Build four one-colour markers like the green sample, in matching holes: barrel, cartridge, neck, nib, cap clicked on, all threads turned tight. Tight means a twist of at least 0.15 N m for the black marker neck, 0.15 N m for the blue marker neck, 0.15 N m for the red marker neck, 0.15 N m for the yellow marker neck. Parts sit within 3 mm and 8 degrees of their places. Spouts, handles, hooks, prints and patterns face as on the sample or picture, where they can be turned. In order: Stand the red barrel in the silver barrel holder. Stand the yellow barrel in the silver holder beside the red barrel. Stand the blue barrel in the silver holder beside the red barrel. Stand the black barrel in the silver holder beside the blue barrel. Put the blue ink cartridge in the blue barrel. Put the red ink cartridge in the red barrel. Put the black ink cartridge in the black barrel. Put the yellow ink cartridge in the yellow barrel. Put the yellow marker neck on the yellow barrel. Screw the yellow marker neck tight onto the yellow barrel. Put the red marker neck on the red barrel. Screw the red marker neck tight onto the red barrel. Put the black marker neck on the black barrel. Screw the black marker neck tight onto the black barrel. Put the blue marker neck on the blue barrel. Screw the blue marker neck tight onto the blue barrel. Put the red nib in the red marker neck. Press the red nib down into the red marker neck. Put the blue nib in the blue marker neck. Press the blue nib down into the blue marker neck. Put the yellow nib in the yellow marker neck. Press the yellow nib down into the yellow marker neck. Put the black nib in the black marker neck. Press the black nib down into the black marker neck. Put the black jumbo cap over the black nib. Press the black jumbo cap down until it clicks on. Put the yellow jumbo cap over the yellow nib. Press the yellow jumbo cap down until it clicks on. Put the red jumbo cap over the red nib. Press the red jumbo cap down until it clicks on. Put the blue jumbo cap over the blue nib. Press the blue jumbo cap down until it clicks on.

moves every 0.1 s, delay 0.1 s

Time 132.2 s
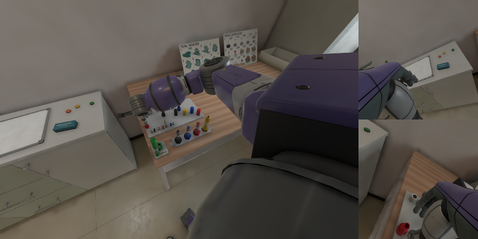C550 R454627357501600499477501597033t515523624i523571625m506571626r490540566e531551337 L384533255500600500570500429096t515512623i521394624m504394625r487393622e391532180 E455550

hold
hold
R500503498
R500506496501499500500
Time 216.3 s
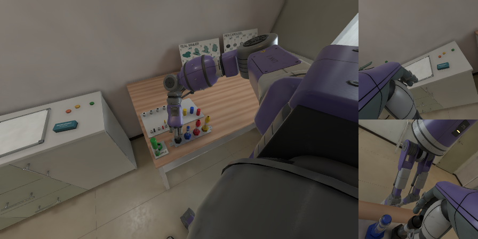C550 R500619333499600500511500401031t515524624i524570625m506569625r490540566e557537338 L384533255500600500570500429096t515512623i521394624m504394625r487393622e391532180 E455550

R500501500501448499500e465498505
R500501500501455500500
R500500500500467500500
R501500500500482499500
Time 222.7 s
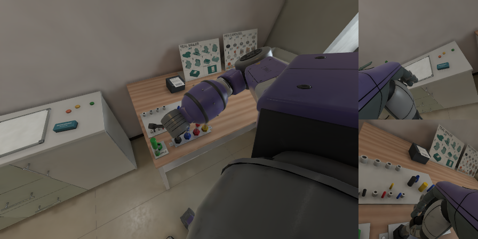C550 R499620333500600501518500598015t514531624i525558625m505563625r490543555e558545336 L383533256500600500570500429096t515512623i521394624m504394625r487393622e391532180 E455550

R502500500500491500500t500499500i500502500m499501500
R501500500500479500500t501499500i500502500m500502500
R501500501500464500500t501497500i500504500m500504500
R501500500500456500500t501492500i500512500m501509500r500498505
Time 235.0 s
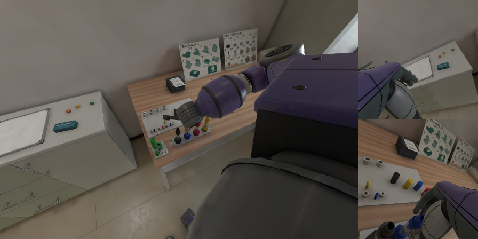C550 R513619339500600500516500599031t515524624i523569625m506569625r490540561e575540330 L383533256500600500570500429096t515512623i521394624m504394625r487393622e391532180 E455550

R501500500500448501500
R501500500500448500500
R501500500499451500500
R500500501499459501500
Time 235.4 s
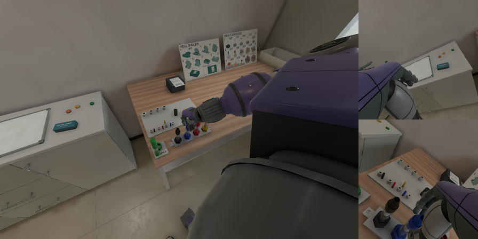C550 R513619339501600500442501581031t515524624i523569625m506570625r490540566e592532318 L383533256500600500570500429096t515512623i521394624m504394625r487393622e391532180 E455550

R500499501500471502500i501500500
R500499501500476501500
R500500501499478500500
R500500501500477500500
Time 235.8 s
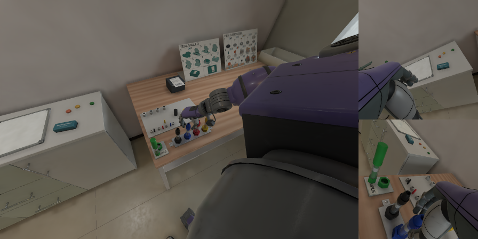C550 R513619339501600500410501543030t515524624i524569625m506570625r490540566e595529315 L383533256500600500570500429096t515512623i521394624m504394625r487393622e391532180 E455550

R500500501500477501500
R500500500500477500500
R499500500500478500500
R499500500500477500500
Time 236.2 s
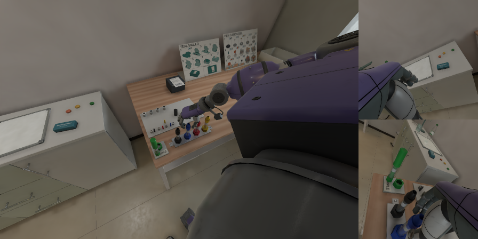C550 R513619339501600500401501510030t515524624i524569625m506570625r490540566e593528317 L383533256500600500570500429096t515512623i521394624m504394625r487393622e391532180 E455550

R500500500500470500500
R500500499500459500500
R499500499499451500500
R499500500499448500500
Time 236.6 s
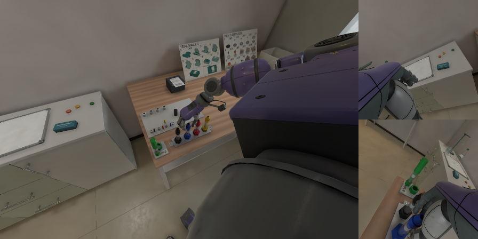C550 R513619339501600500407501464030t515524624i524569625m506570625r490540566e589532321 L383533256500600500570500429096t515512623i521394624m504394625r487393622e391532180 E455550

R500500500500447500500e466516522
R500500500500447500500
R500500501501447499500
R501501500501447499500e464510516
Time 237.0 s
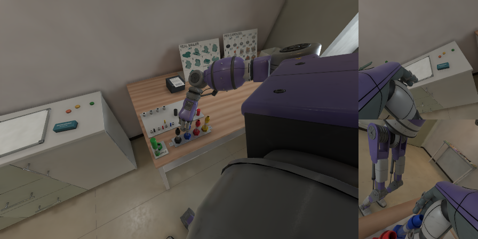C550 R513619339499600500460499408030t515524624i524569625m506570625r490540566e575540330 L383533256500600500570500429096t515512623i521394624m504394625r487393622e391532180 E455550

R500500500501447499500
R500500501501447499500
R500501501501454499500
R501501501501466499500
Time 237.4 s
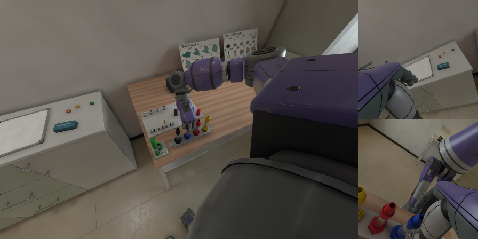C550 R513619339499600499538500408030t515524624i524569625m506570625r490540566e562543335 L383533256500600500570500429096t515512623i521394624m504394625r487393622e391532180 E455550

R501500500501479499500e490498503
R500500500501492499500
R500500500500498500500
hold
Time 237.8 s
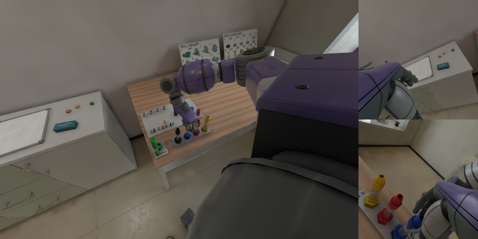C550 R513619339500600500567500426030t515524624i524569625m506570625r490540566e557544337 L383533256500600500570500429096t515512623i521394624m504394625r487393622e391532180 E455550

R500500501
hold
Rt500505500i500496500m500495500
R500500500500502500500
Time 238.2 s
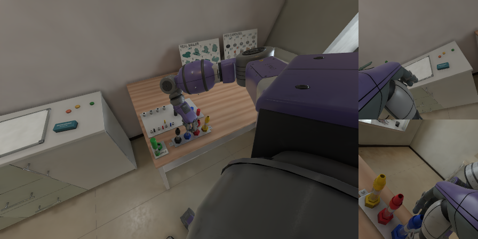C550 R513619339500600500567500426030t515524624i524569625m506570625r490540566e557544337 L383533256500600500570500429096t515512623i521394624m504394625r487393622e391532180 E455550

R500500500500504500500t500505500i500496500m500495500
R500500500500507500500t500504500i500496500m500495500
R500500500500518500500t500504500i500496500m500495500
R500501500501536500500t500499500i500496500m500500499
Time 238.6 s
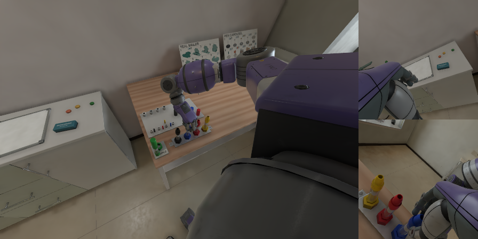C550 R513619339500600500563500422021t515529625i524565625m506564626r490540566e557544337 L383533256500600500570500429096t515512623i521394624m504394625r487393622e391532180 E455550

R500501500500548500500t500506498i499498499m500497498
R501500500500552500500t502519494i498493498m500491496r500500498
R501500500500553500500t504530488i498489495m499486494r500500497
R500500500500552501500t504531487i498486495m499484493
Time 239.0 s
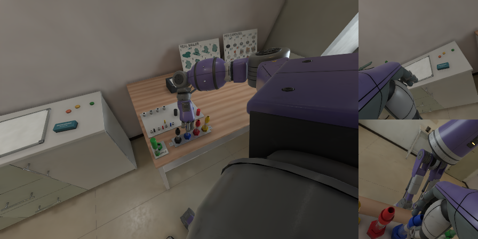C550 R513619339501600500502500400017t515530624i524562625m506563625r490540565e567543333 L383533256500600500570500429096t515512623i521394624m504394625r487393622e391532180 E455550

R500500500500552501500r500500497
R500500500500552501500i497485495r500500497
R500500500501553501500
R500500500501553501500r500500497
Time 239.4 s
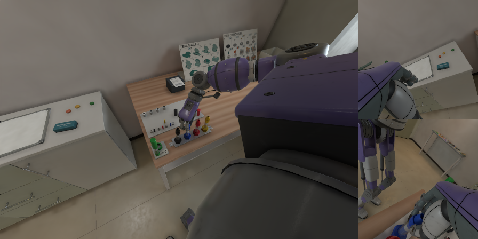C550 R513619339501600500430500428015t515532624i524562625m505562625r490540561e582537326 L383533256500600500570500429096t515512623i521394624m504394625r487393622e391532180 E455550

R500500499500546501500
R500500499500534501500
R500500499500527500500r500501498
R500500499500524500500e508496493
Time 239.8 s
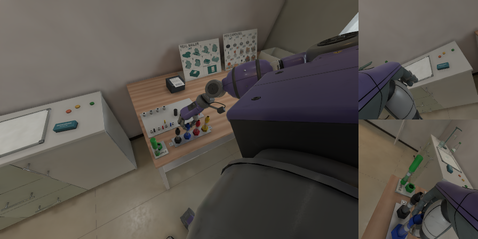C550 R513619339500600500401500488015t515532624i524562625m505562625r490540559e591530319 L383533256500600500570500429096t515512623i521394624m504394625r487393622e391532180 E455550

R500500500500524500500
R500500500500523500500r500501499
R500500499500522500500
R500500499500522500500
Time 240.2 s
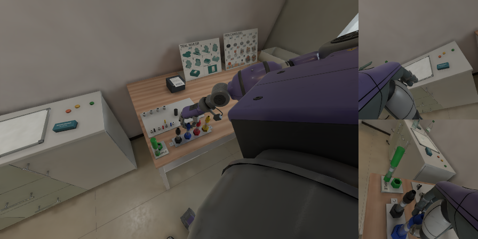C550 R513618339501600500402501519015t515532624i524562625m505562625r490541557e594528315 L384532255500600500570500429096t515512623i521394624m504394625r487393622e391532180 E455550

R500500501500522500500r500501499
R500500501500525500500
R500500500500533500500
R499500501501539500500
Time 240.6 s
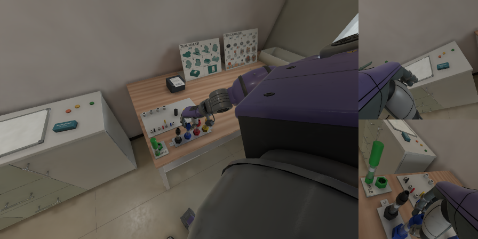C550 R513619339501600499417501555015t515532624i524562625m505562625r490543556e595529315 L384532255500600500570500429096t515512623i521394624m504394625r487393622e391532180 E455550

R499500501501544500500
R499500501500550500500
R499500500500552500500e461519529
R500500500500553500500
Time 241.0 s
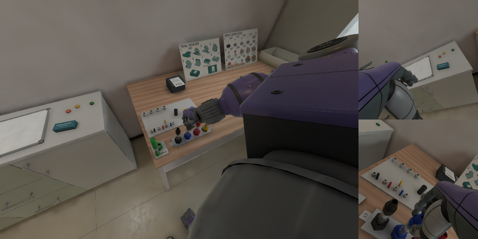C550 R513619339500600500468500595015t515532624i524562625m505562625r490543556e588535321 L384532255500600500570500429096t515512623i521394624m504394625r487393622e391532181 E455550

R500500501500553499500e452516526
R500502499500553499500
R499500500500553499500e457511517
R500501499499552499500
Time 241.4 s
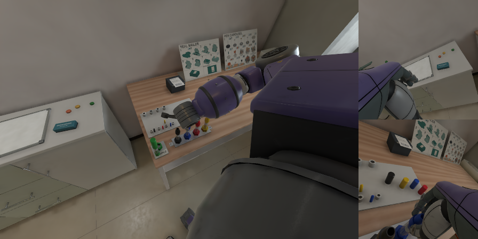C550 R513619339499600500536500593015t515532624i524562625m505562625r490543556e569543333 L383533256500600500570500429096t515512623i521394624m504394625r487393622e391532180 E455550

R500500499499544499500
R499500499499532499500
R500500500499519500500
hold
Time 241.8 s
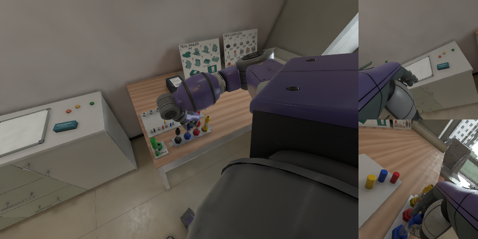C550 R513619339500600501590500544015t515532624i524562625m505562625r490543556e558546336 L383533256500600500570500429096t515512623i521394624m504394625r487393622e391532180 E455550

R500500499500501500500
hold
hold
R500500500500499500500t502526490m500487495
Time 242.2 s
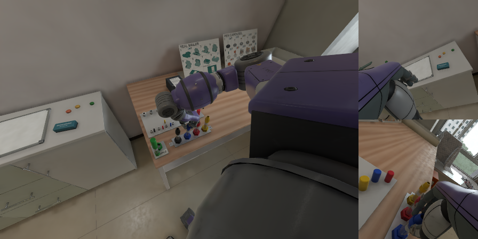C550 R513619339500600500593500538015t515532624i524562625m505562625r490543556e557546336 L383533256500600500570500429096t515512623i521394624m504394625r487393622e391532180 E455550

R500500500500497500500t501512496i499493498m500494498
R499500500500494500500t500499500i500501500m500500499
R499500500500489500500m500501500e502496501
R500500500500473500500t500499500i500502500m500502500
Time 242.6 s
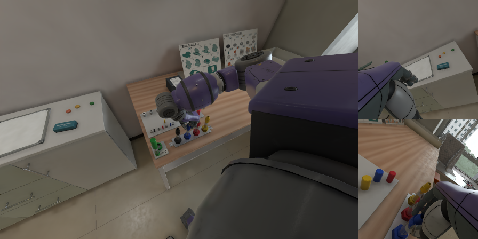C550 R513619339500600500591500542017t515531624i524563625m505563625r490543556e558546336 L383533256500600500570500429096t515512623i521394624m504394625r487393622e391532180 E455550

R501500500499457500500t500499500i500502500m500502500
R501500500500450500500t500497500i500504500m500504500
R500500500500448500500t500494500i500505500m500505500r500498504
R500500500500448500500t500495500i500503500m501504500r500499505
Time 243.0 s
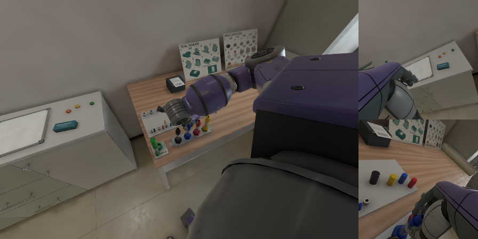C550 R513619339500600500553500585022t515529624i524566625m505566625r490543556e566543334 L384533255500600500570500429096t515512623i521394624m504394625r487393622e391532180 E455550

R500500500500447501500t500497500m501502500r500499505
R500500499500448501500m501500500r500499506
R501500499500447500500r500499505
R501501500499449500500r500499504
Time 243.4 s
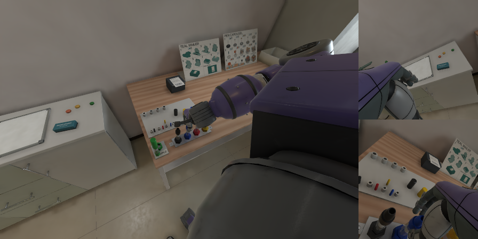C550 R512619339501600500477500597030t515524624i524569625m506570625r490541562e585536324 L384533255500600500570500429096t515512623i521394624m504394625r487393622e391532180 E455550

R501501500499452501500
R501499501499460501500
R500499502500471501500
R500500502500477501500
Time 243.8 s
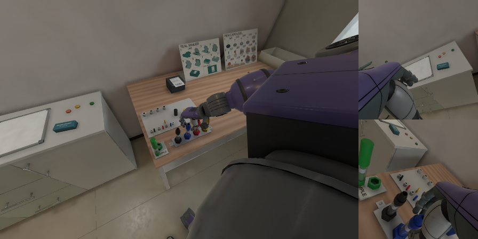C550 R513619338501600500422501563030t515524624i524569625m506569625r490540566e595530315 L384533255500600500570500429096t515512623i521394624m504394625r487393622e391532180 E455550

R500500501499478501500
R500499501500477500500
R500500500500478500500
R500500500500478500500
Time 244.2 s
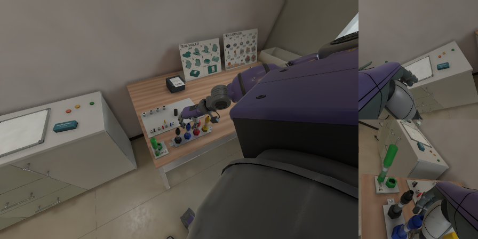C550 R513619339501600500404501527030t515524624i524569625m506569625r490540566e594528316 L384533255500600500570500429096t515512623i521394624m504394625r487393622e391532180 E455550

R500500500500478500500
R499500499500478500500
R499500499500472500500
R500500500500461500500
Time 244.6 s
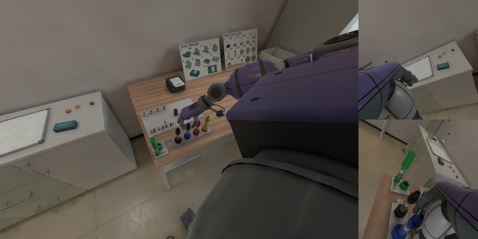C550 R513619339501600500400501495030t515524624i524569625m506569625r490540566e592529318 L384533255500600500570500429096t515512623i521394624m504394625r487393622e391532180 E455550

R500500500499453500500
R499500500499450500500e472516521
R499500500500448500500
R500499501501447500500
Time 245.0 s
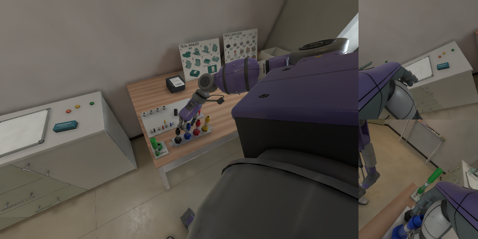C550 R513619339500600500425500434030t515524624i524569625m506569625r490540566e584536325 L384533256500600500570500429096t515512623i521394624m504394625r487393622e391532180 E455550

R501501500500447499500
R500501500500448499500
R500501500501447499500e465508514
R500501500501447499500
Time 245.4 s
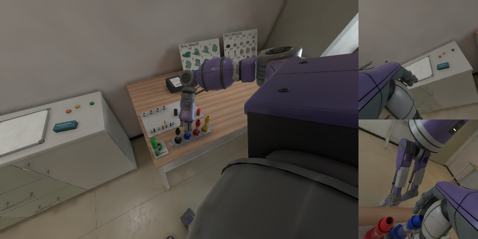C550 R513619339499600499495499400030t515524624i524569625m506569625r490540566e569542333 L383533256500600500570500429096t515512623i521394624m504394625r487393622e391532180 E455550

R500500501501453499500
R501501501501464499500
R501501500501476499500
R500500500
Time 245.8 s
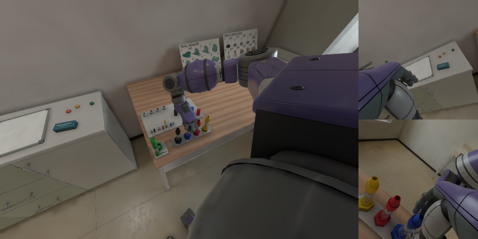C550 R513619339500600500560500420030t515524624i524569625m506569625r490540566e558544336 L384533256500600500570500429096t515512623i521394624m504394625r487393622e391532180 E455550

R500500500500498500500
hold
hold
Rt500504500i500496500m500496500
R500500500500502500500i500495500m500495500
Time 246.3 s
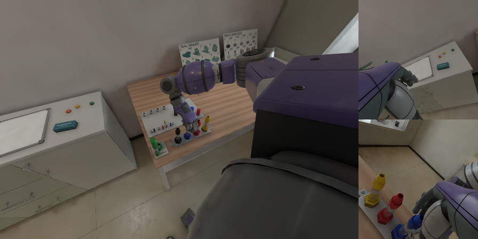C550 R513619339500600500567500426030t515524624i524569625m506569625r490540566e557544337 L384533256500600500570500429096t515512623i521394624m504394625r487393622e391532180 E455550

R500500500500506500500t500504500i500495500m500495500
R500500500500511500500t500504500i500495500m500495500
R500500500500527500500i500495500m500495500e511497497
R500500500500544500500t500499500i500495500m500495500
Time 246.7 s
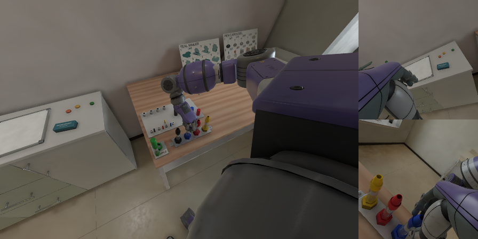C550 R513619339500600500560500420021t515528624i524563625m506564625r490540566e558544336 L384533256500600500570500429096t515512623i521394624m504394625r487393622e391532180 E455550

R500500500500551500500t501505499i499497499m500498499
R500501500500553500500t502519494i498493497m500493496r500500498
R500501500500552501500t504531489i497489495m499489494r500500497
R500500500501552501500t504532487i497486494m499486493
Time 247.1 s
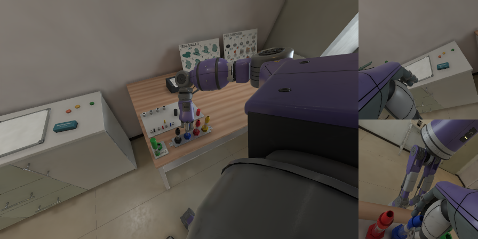C550 R513619339501600500492500400017t515529624i524561625m506561625r490540565e569543333 L383533256500600500570500429096t515512623i521394624m504394625r487393622e391532180 E455550

R500500500501552501500i497484494m499485493r500500497
R500500500500552501500r500500497
R501500500500554501500
R501500500500551501500r500500497
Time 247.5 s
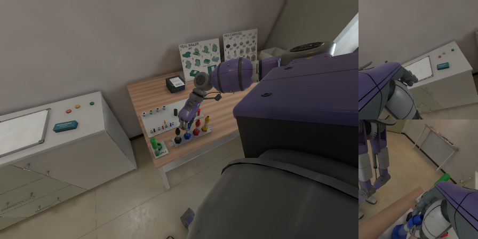C550 R513619339501600500423501436015t515531624i523561625m506561625r490540561e584536325 L383533256500600500570500429096t515512623i521394624m504394625r487393622e391532180 E455550

R500500500500540501500
R500500499500529500500
R500500499500524500500r500501498
R500500500501523500500e507497493 Le500500499
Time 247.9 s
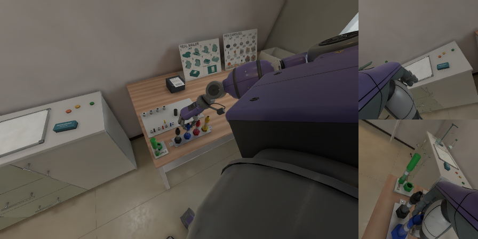C550 R513619339501600500400501493015t515531624i523561625m506561625r490540558e592530318 L383533256500600500570500429096t515512623i521394624m504394625r487393622e391532180 E455550

R500500500500522500500
R500500499500522500500r500501499
R500500499500522500500
R500500500500522500500
